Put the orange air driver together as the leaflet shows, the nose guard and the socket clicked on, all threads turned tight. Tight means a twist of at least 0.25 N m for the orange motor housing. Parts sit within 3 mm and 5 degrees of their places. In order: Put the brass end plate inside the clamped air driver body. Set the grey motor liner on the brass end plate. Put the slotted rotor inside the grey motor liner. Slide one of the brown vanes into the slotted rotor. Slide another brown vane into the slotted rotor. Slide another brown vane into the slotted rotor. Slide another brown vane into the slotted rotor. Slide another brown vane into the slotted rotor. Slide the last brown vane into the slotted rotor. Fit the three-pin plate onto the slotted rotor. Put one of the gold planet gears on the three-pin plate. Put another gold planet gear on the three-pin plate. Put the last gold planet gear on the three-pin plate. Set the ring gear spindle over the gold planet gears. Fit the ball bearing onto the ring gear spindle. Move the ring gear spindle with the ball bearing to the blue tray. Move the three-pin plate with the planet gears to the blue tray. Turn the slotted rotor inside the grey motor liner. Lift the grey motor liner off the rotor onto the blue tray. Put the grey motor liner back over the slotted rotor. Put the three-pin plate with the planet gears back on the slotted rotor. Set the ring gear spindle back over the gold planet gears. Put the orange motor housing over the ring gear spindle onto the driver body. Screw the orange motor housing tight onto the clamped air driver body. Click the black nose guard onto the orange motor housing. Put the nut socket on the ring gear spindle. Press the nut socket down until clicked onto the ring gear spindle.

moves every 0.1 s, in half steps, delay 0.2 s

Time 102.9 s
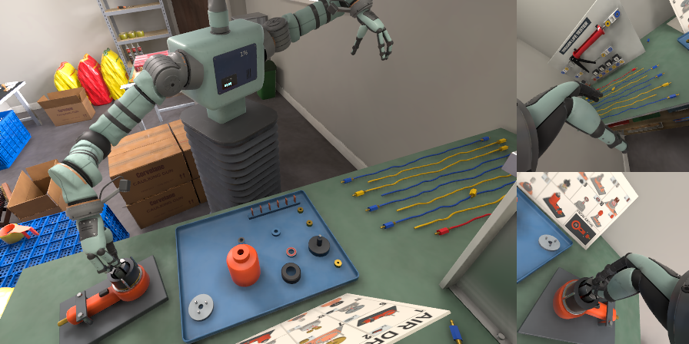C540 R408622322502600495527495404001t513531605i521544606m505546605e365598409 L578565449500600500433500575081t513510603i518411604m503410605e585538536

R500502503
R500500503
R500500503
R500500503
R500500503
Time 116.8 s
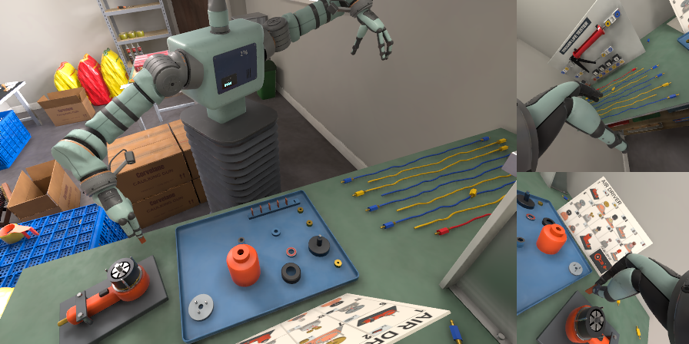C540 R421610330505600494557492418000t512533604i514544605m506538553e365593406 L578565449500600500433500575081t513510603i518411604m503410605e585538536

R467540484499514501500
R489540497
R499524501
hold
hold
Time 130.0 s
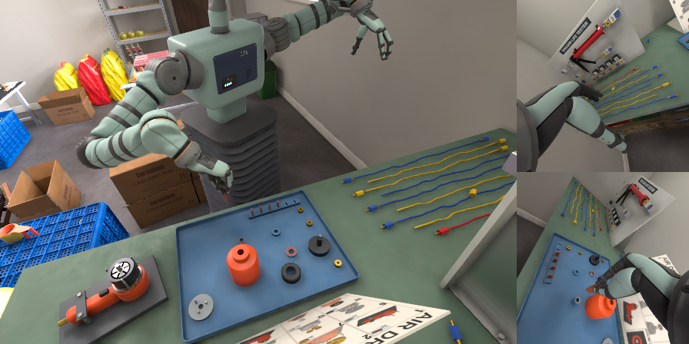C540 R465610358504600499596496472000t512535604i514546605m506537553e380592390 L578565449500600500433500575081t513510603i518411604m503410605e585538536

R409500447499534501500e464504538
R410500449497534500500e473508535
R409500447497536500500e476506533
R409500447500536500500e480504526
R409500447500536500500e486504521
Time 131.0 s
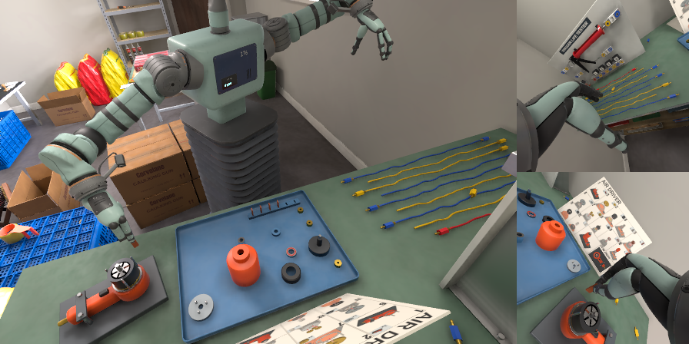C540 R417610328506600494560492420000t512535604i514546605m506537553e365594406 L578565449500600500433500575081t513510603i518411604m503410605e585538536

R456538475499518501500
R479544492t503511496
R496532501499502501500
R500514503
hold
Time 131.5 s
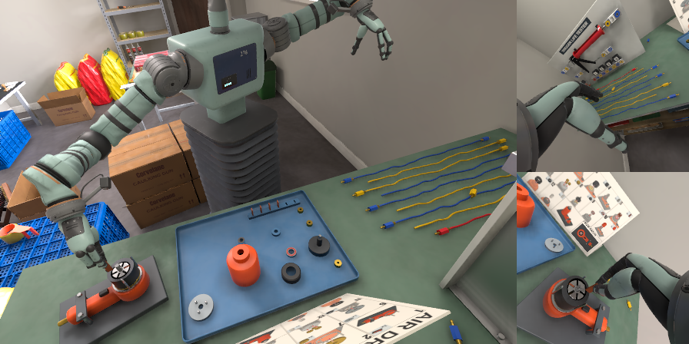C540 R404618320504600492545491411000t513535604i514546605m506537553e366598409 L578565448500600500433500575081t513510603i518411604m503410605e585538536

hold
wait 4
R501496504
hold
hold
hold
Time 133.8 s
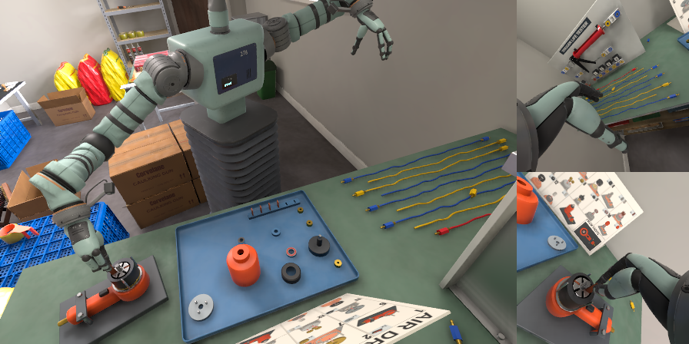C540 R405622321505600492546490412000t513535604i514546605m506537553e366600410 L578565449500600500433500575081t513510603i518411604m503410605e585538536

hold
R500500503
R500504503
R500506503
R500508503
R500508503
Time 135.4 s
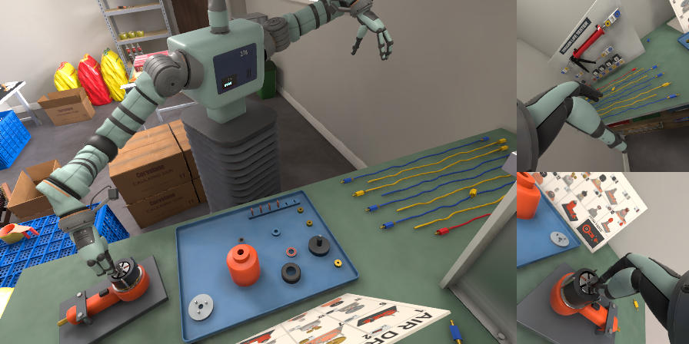C540 R405626321505600492546490412000t513535604i514546606m506537553e367603411 L578565449500600500433500575081t513510603i518411604m503410605e585538536

Rt500497500i499502500
Rt500493500i499505500m500500501
Rt500492500i499506500m500500503
Rt500492500i499504500m500499503
Rt500493500i500502500m499499506
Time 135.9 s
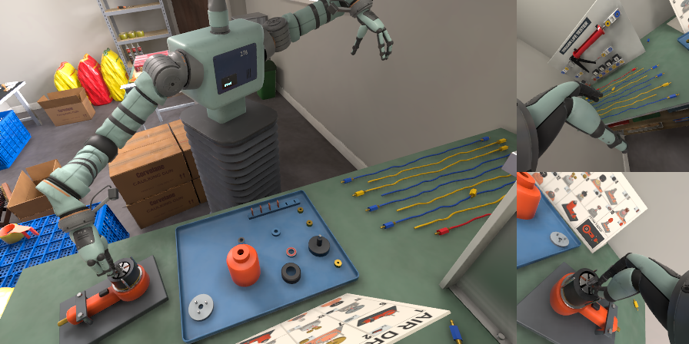C540 R405626321505600492546490412001t513530604i513550606m506537553e367603411 L578565449500600500433500575081t513510603i518411604m503410605e585538536

R499494501m499500504
R501474504500498500500m500500504
R508454509500494500500t500499501m500501503
R536456524501484501500t500502500m500500502e495484491
R567468542501474501500m500500502
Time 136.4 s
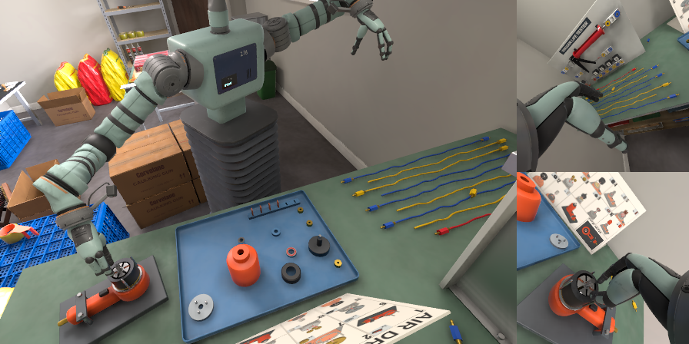C540 R405623321505600492547490412010t513523604i513553606m505537560e367601411 L578565448500600500433500575081t513510603i518411604m503410605e585538536

R587482554501466501500
R593490558501462501500
R595496560503462500500
R595498560503462500500e517502480
R595496560503462500500e523504474
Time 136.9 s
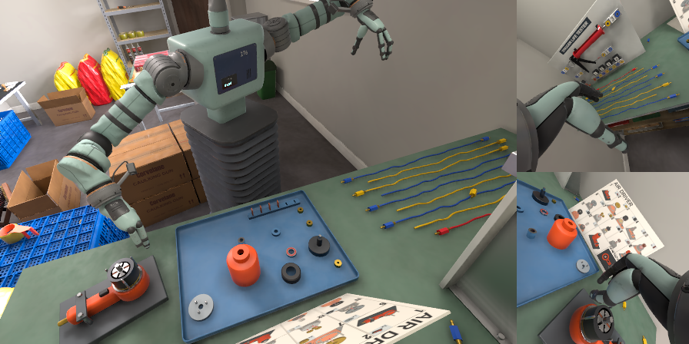C540 R425617333505600494570492429008t513525604i513553606m505537562e366598408 L578565449500600500433500575081t513510603i518411604m503410605e585538536

R596496559503460500500e524498467
R596498559501460501500e530498462
R595498560501462501500e536500459
R595496560501462501500e545502457
R595496560501462501500e553504454
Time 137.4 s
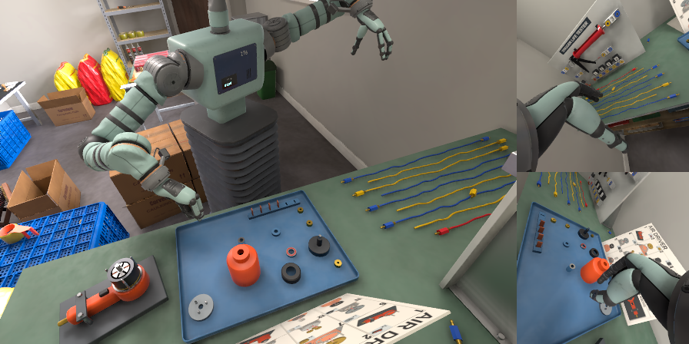C540 R451618349504600497591495458008t513525604i513553606m505537562e372598401 L578565449500600500433500575081t513510603i518411604m503410605e585538536

R596496561503462500500e562504452
R598496560503462500500e570508452
R596498559501462501500e580512457
R595502560500462500500e588516463
R591518558500462500500e589526476
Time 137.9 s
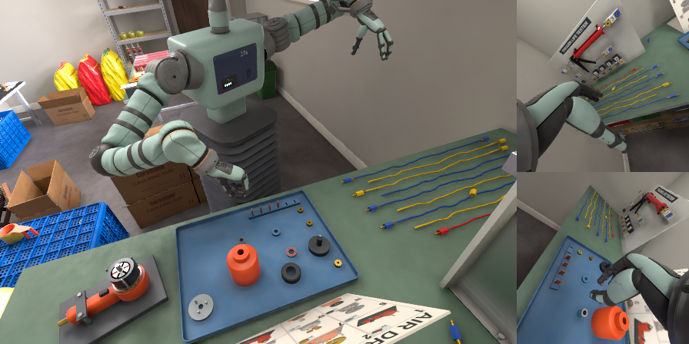C540 R477618365502600500600498493008t513525604i513553606m505537562e386598388 L578565449500600500433500575081t513510603i518411604m503410605e585538536

R582540552500464500500e585538490
R560562537500470500500e566546510
R537578523500478500500e541550525
R516574512500488500500e520542528
R503556506499494499500e509532524
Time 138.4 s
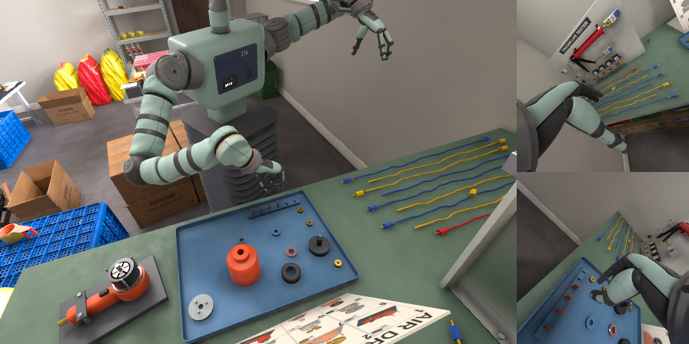C540 R498629378500600500597500524008t513525604i513553606m505537562e408606384 L579565449500600500433500575081t513510603i518411604m503410605e585538536

R500528503
R499508501
hold
hold
hold
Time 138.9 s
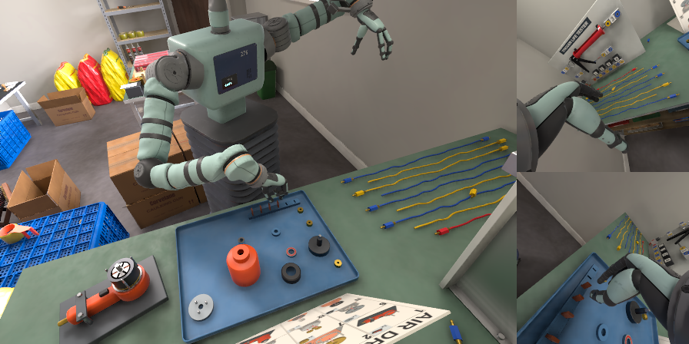C540 R500640379500600500596500529008t513525604i513553606m505537562e410613389 L578565449500600500433500575081t513510603i518411604m503410605e585538536

hold
hold
R497496500
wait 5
R502510511500492500500
R508524520500486500500
R505526514500490500500
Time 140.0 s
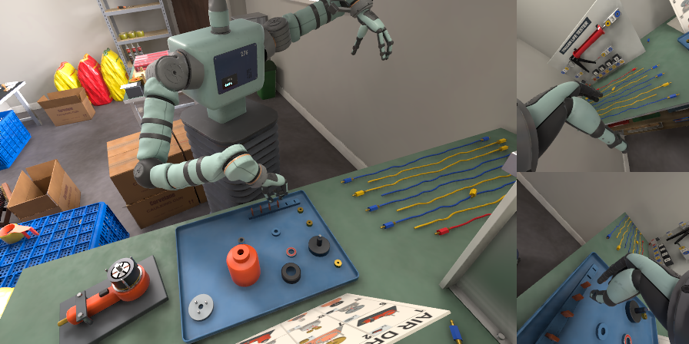C540 R499640379500600500596500528008t513525604i513553606m505537562e410613389 L578565449500600500433500575081t513510603i518411604m503410605e585538536

R500520506
R499510501
R499502501
hold
hold
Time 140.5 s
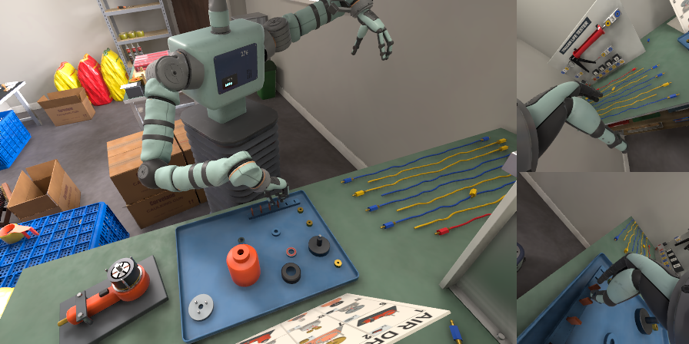C540 R501646381500600500594500535008t513525604i513553606m505537562e411616391 L578565449500600500433500575081t513510603i518411604m503410605e585538536

Rt500502500i500496500
Rt500504500i500494500
Ri501494500
Rt500504500i501493499
Rt500504500i501494499
Rt500504500i501495499
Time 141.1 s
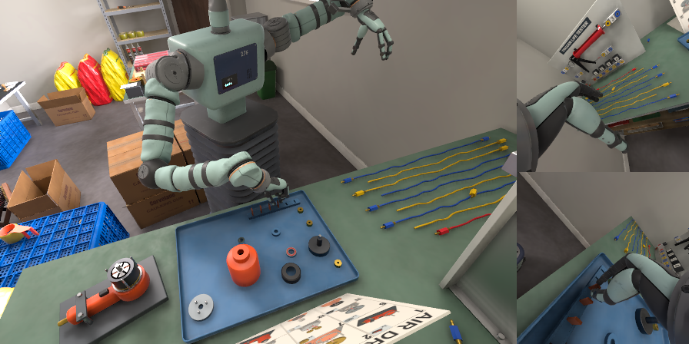C540 R501646381500600500594500535002t513528604i513549606m505537562e411616391 L578565449500600500433500575081t513510603i518411604m503410605e585538536

Rt500504500i500497500
Rt500502499i500498499
Rt501506498i501494498m500500499
Rt501510496i502489495m500500497
Rt501512496i502490495
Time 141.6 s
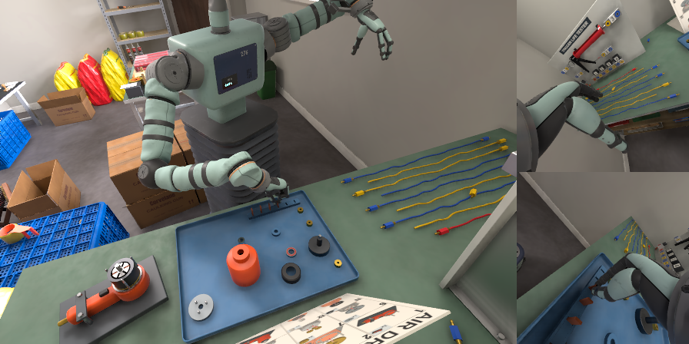C540 R501646381500600500594500535000t513531605i514545606m505537562e411616391 L578565449500600500433500575081t513510603i518411604m503410605e585538536

Ri502491496m500500497
Rm500500497
hold
Rt501510496i501490495m500500497
R499492501
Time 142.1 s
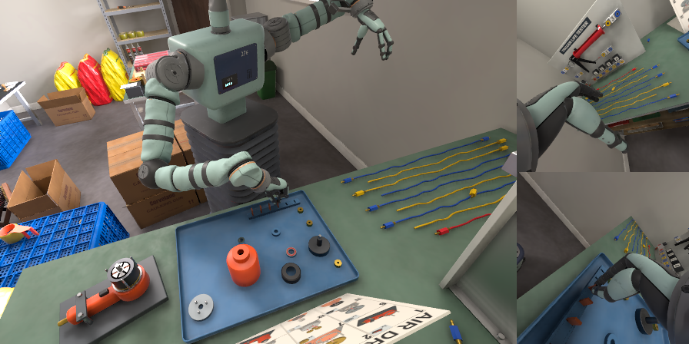C540 R501646381500600500594500535000t513532604i515543605m505537558e411616391 L578565449500600500433500575081t513510603i518411604m503410605e585538536

R499474501
R499450501t501508497m500500498
R499428501500502500500
R497412500500504500500e504462466
R492402497501504499500t502509497m500501499e500454465
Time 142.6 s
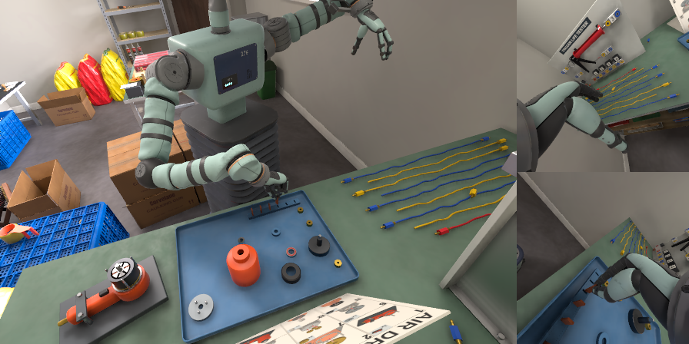C540 R501639381500600500594500535000t513533604i516543605m505537555e411613389 L578565449500600500433500575081t513510603i518411604m503410605e585538536

R479402492501504499500e489446464
R459412478501506499500e469444474
R441430467501508499500e450452486
R424454458501510499500e435464502
R413478452501510499500e427476515
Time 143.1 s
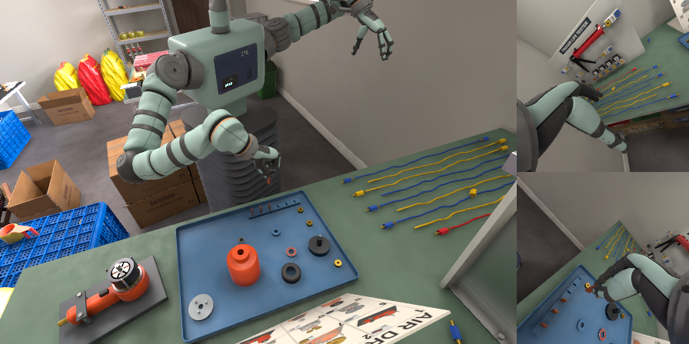C540 R494614377501600500596499529000t513533604i516543605m505538553e408600380 L579565449500600500433500575081t513510603i518411604m503410605e585538536

R410490449500510497500e428484525
R410496449499510499500e433490531
R410498449500510500500e442490531
R409500447500510500500
R409502447500510500500
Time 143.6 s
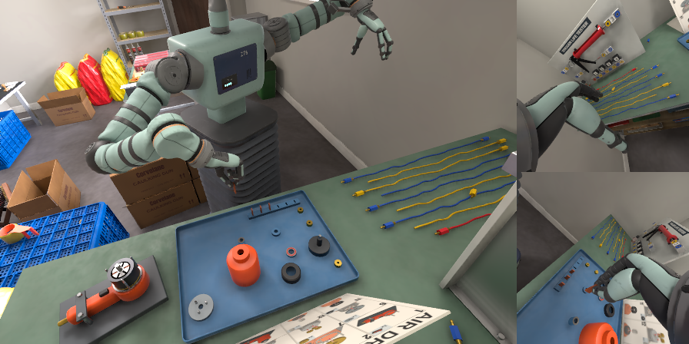C540 R471609364504600500598496520000t513533604i516543605m505538553e388593385 L578565449500600500433500575081t513510603i518411604m503410605e585538536

R409500447501510499500
R410500449501510499500e469498525
R409500450499510499500e475500523
R409500450497510500500e478494517
R408500449500512500500t503509497m500500499e484492512
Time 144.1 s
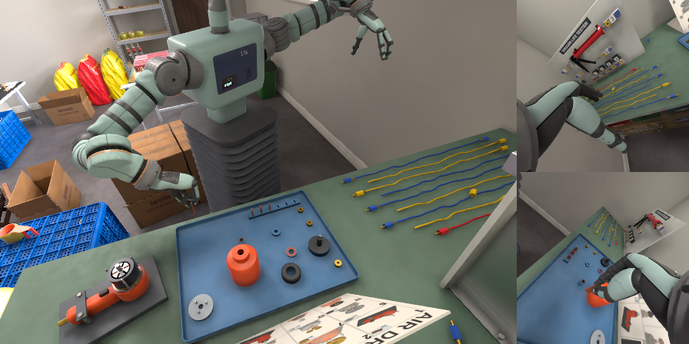C540 R447609349507600501599493511000t513533604i516543605m505538553e375591393 L578565449500600500433500575081t513510603i518411604m503410605e585538536

R409500447500512500500
R409502447500510500500
R409504450500510500500
R410508452499512501500
R426520460499510501500
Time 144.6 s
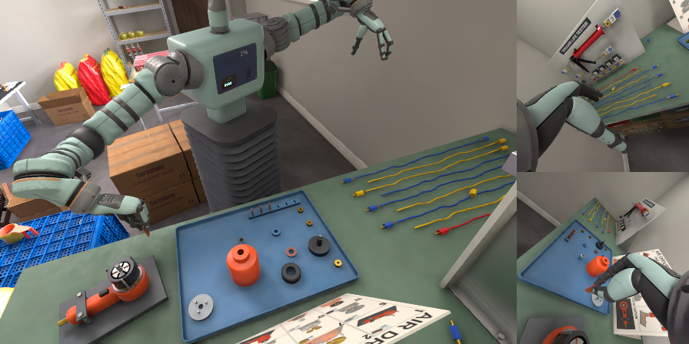C540 R422610334509600501600491501000t513533604i516543605m505538552e371588396 L578565449500600500433500575081t513510603i518411604m503410605e585538536

R443532470500506500500
R470540484499504501500
R489542497
R499524501
R500506503
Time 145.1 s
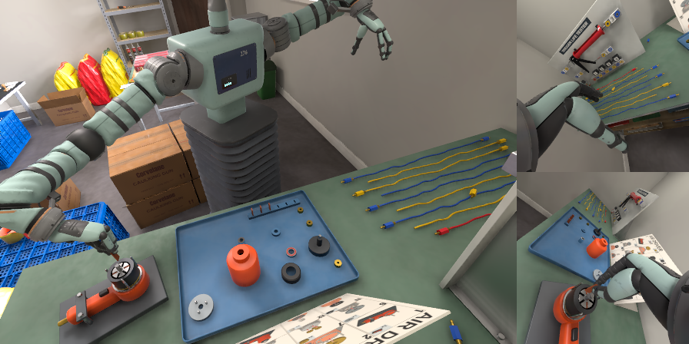C540 R407617325509600499599491495000t513533604i516543605m505538552e372588395 L578565448500600500433500575081t513510603i518411604m503410605e585538536

hold
R500498503500500500500
hold
R500496503
Rt504509497
hold
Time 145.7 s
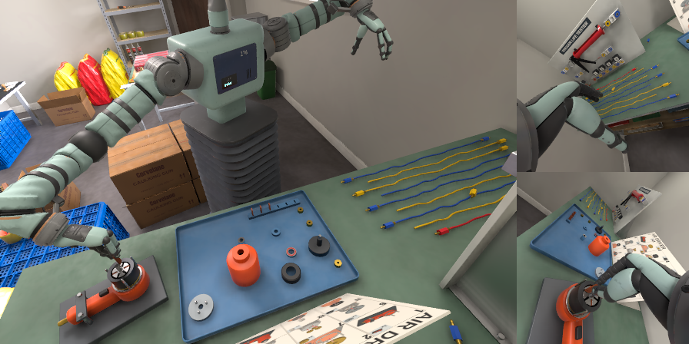C540 R407620325509600499599491495000t513533604i516543605m505538552e373590395 L578565449500600500433500575081t513510603i518411604m503410605e585538536

hold
hold
R501496504
hold
R501496504
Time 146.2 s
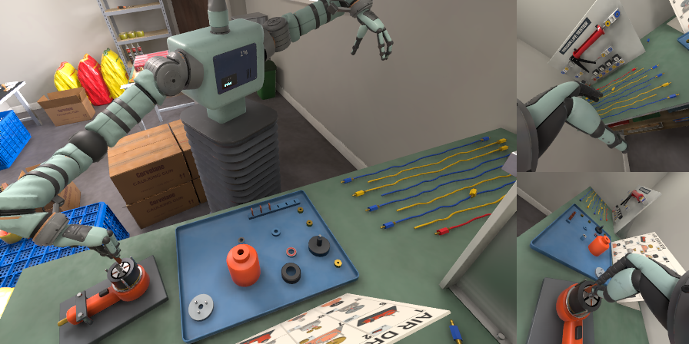C540 R407620325509600499599491495000t515532604i516543605m505538552e373590395 L578565449500600500433500575081t513510603i518411604m503410605e585538536

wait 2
R501498501
R503500500499498501500
R504500502497496500500
R503498503497496500500
R501498501
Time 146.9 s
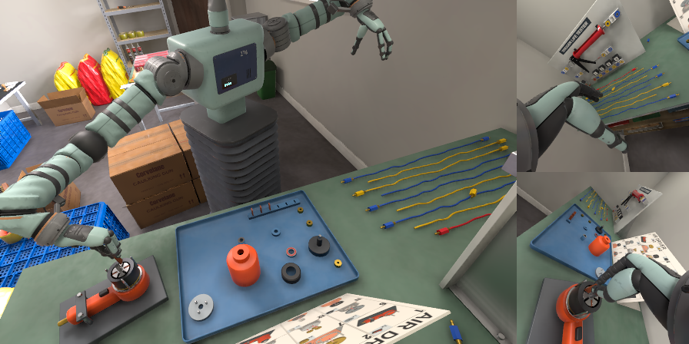C540 R407620325508600499600492495000t515532604i516543605m505538552e373590395 L578565449500600500433500575081t513510603i518411604m503410605e585538536

R500500503
R500500503
R503500503
hold
R501500504
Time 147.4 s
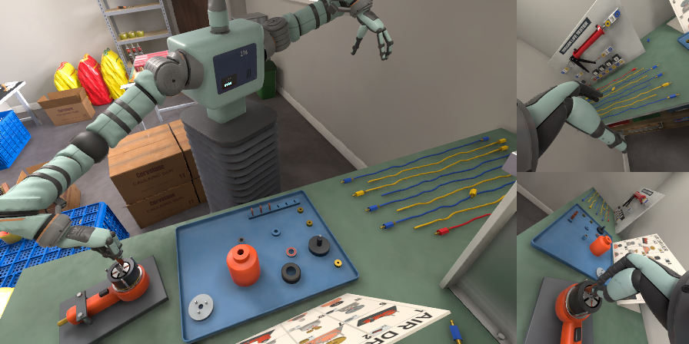C540 R408621325509600498600491497000t515532604i516543605m505538552e373591395 L578565449500600500433500575081t513510603i518411604m503410605e585538536

R500500503
hold
hold
R499496501
R499492501
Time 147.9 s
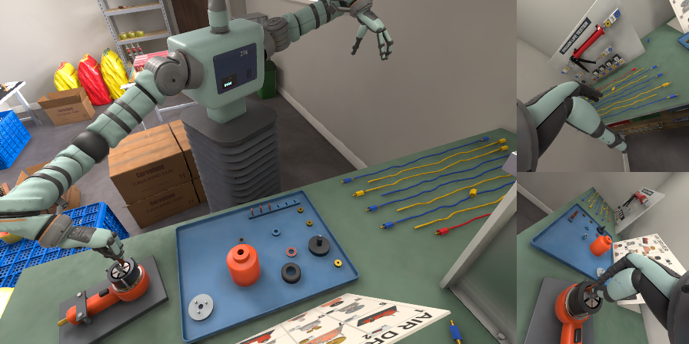C540 R408621325509600498600491497000t515532604i516543605m505538552e373591395 L578565449500600500433500575081t513510603i518411604m503410605e585538536

R500490503
R501488504
hold
R500494503
hold
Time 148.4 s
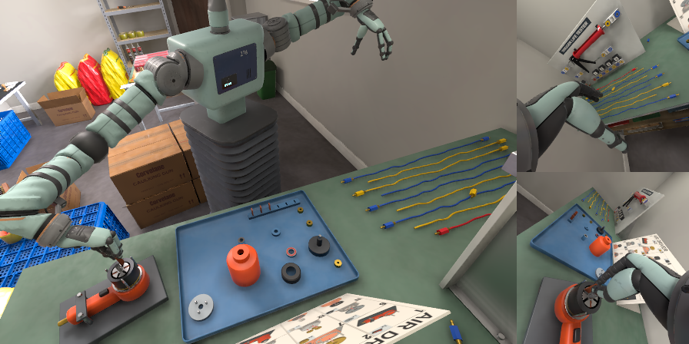C540 R408620325509600498600491497000t515532604i516543605m505538552e373590395 L578565448500600500433500575081t513510603i518411604m503410605e585538536

hold
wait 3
R500498503501498504500
R499500501504496507500
R499500501
R501500501
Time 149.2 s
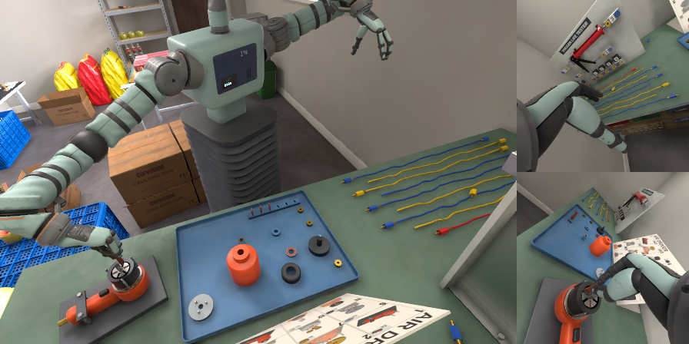C540 R408620325507600499600493498000t515532604i516543605m505538552e373590394 L578565449500600500433500575081t513510603i518411604m503410605e585538536

hold
R501500504
hold
R503498503
R501500501
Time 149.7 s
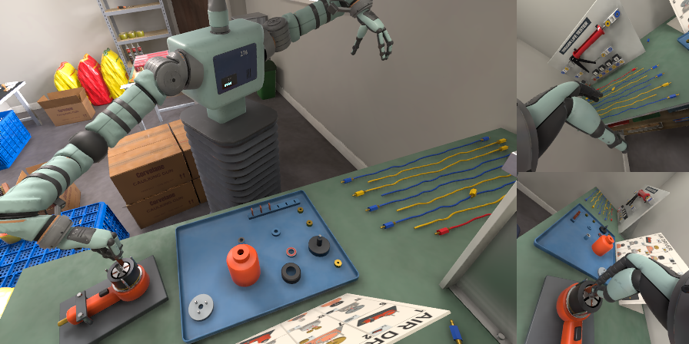C540 R408621325505600500600495499000t515532604i516543605m505538552e374589393 L578565449500600500433500575081t513510603i518411604m503410605e585538536

hold
hold
hold
R500498503
R500504503
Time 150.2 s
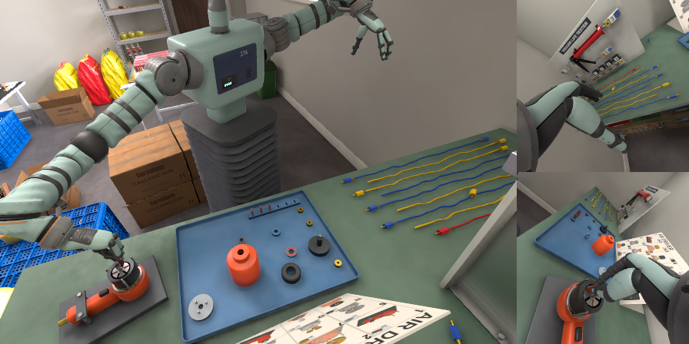C540 R408622325505600500600495499000t515532604i516543605m505538552e374590393 L578565448500600500433500575081t513510603i518411604m503410605e585538536

R500508503
R500508503
R500506503
R498506504
R500508503
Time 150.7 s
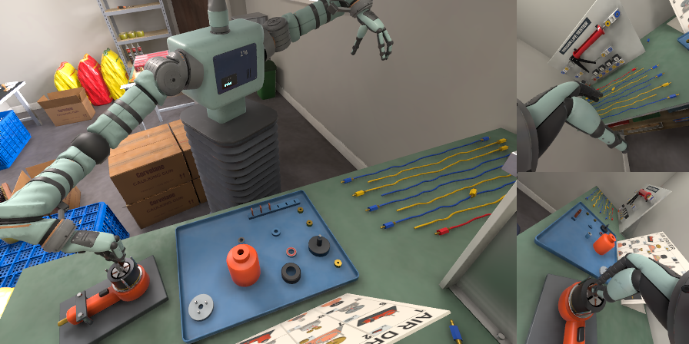C540 R408624325505600500600495499000t515532604i516543605m505538552e375591394 L578565449500600500433500575081t513510603i518411604m503410605e585538536

R500506503
R500502503
Rt502508497i501489495
hold
hold
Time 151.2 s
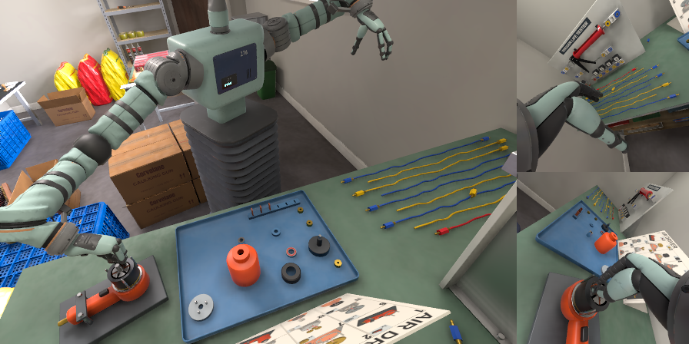C540 R408627325505600500600495499000t515532604i516543605m505538552e375592394 L578565449500600500433500575081t513510603i518411604m503410605e585538536

Rt501505499i499492497
Rt500501500i499499500
R500494503t500499500i500501500
Rt500499500i500502500
Rt500498500i500502500
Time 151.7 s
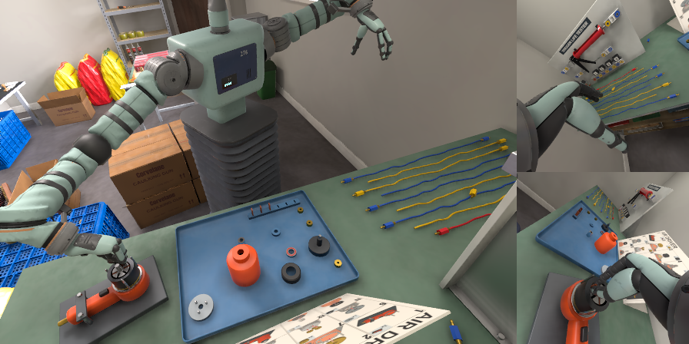C540 R408626325505600500600495499000t514531604i516544605m505538552e375592394 L578565449500600500433500575081t513510603i518411604m503410605e585538536

Rt500497500i499503500
Rt500495500i499506500m500499503
Rt499496500i498506500m500499505
Ri498505500
Rt499498500i498503500m500500505
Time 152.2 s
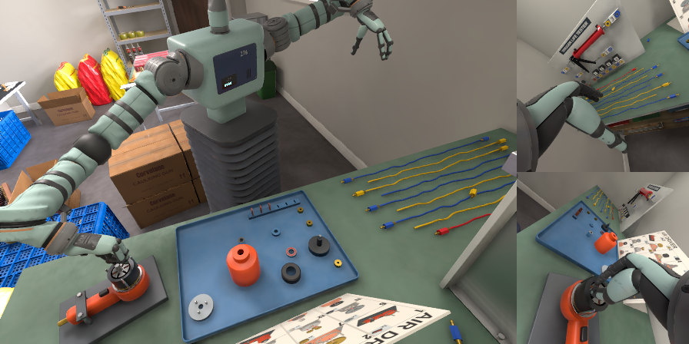C540 R408626325505600500600495499002t514528604i516548605m505537554e375592394 L578565449500600500433500575081t513510603i518411604m503410605e585538536

R500488503t498499501i498502500m500500505
R500466503m500500505e499490496
R508450509500498500500t499500500m500500503
R531452523500496500500
R558462537500494500500
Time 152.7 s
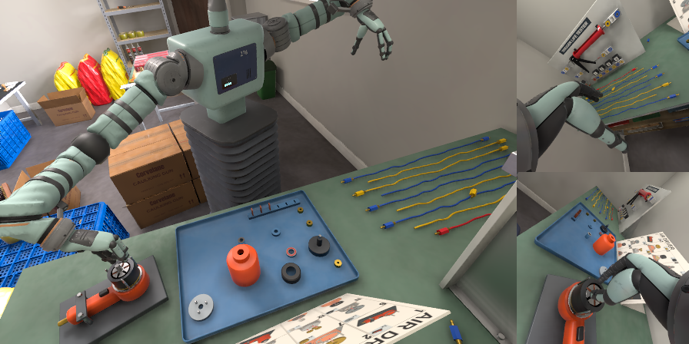C540 R408622325505600500600495499007t512525605i513553605m506536561e375591393 L578565448500600500433500575081t513510603i518411604m503410605e585538536

R577478549500494500500
R588488555500492500500
R589494557500490500500
R589498557501492501500e513518496
R591498558500492500500e519518491
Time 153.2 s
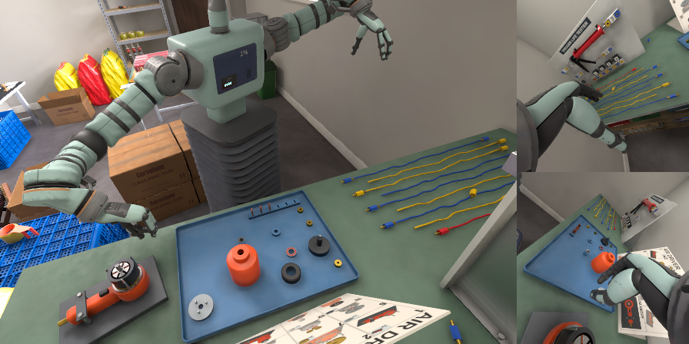C540 R427615336504600500600496505007t512526604i513553605m506536562e372590396 L578565449500600500433500575081t513510603i518411604m503410605e585538536

R592496557500490500500e522518488
R592496557501492499500e528514483
R591496558501492499500e532512479
R591496558500490500500e538512476
R592498557500490500500e545514472
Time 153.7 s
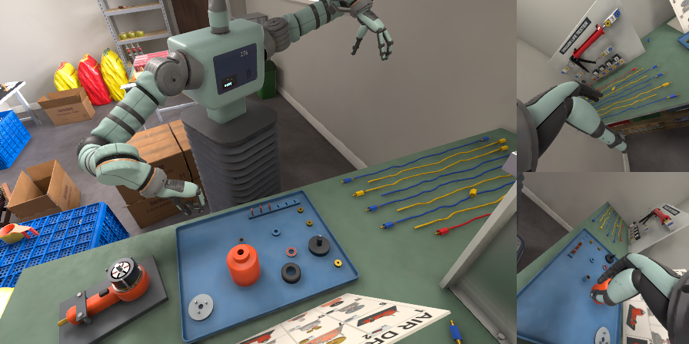C540 R451615352502600500599498513007t512526604i513553605m506536562e377594393 L578565449500600500433500575081t513510603i518411604m503410605e585538536

R592498557500492500500e552514471
R592500557500492500500e558516472
R589504557500492500500e565520473
R587516554500492500500
R578540548500492497500
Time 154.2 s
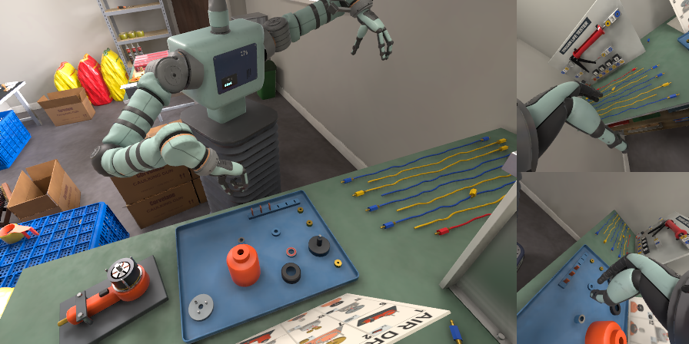C540 R476616367500600500598500521007t512526604i513553605m506536562e389597386 L578565449500600500433500575081t513510603i518411604m503410605e585538536

R562560538500494497500
R537576526500494500500
R518578514e522552534
R507564507499498499500e512544535
R501542504e506528522
